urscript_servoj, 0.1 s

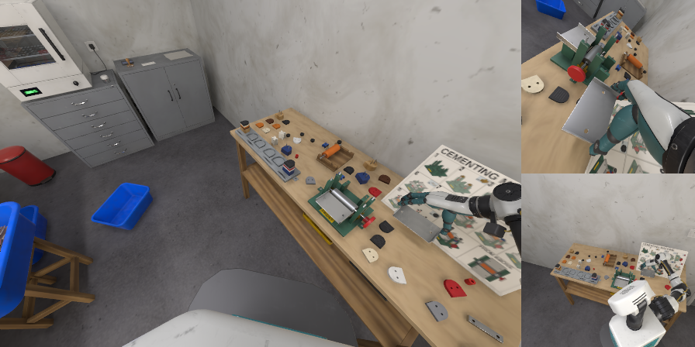R joints 17 55 84 82 -79 -51, 454 -481 129, -1 0 -100, 69 72 -1, 96, tips 15 -20 119, 22 116 120, 4 114 122, -12 105 122, -28 103 103. Torso joints 388. Base. Camera 75 9 687, 64 13 -76, 19 -98 -1
servoj([0.2987, 0.9660, 1.4575, 1.4348, -1.3809, -0.8922])
rq_move(0)
set_thumb([0.015, -0.020, 0.119])
set_index([0.022, 0.116, 0.120])
set_middle([0.004, 0.114, 0.122])
set_ring([-0.012, 0.105, 0.122])
set_little([-0.028, 0.103, 0.103])
set_torso([0.388])
set_base([0.000, 0.000, 0.0000])

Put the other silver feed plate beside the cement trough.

servoj([0.4307, 0.8650, 1.5110, 1.3084, -1.4981, -0.7719])
set_thumb([0.013, -0.008, 0.122])
set_index([0.021, 0.097, 0.126])
set_middle([0.005, 0.104, 0.124])
set_base([0.000, 0.000, -0.0002])
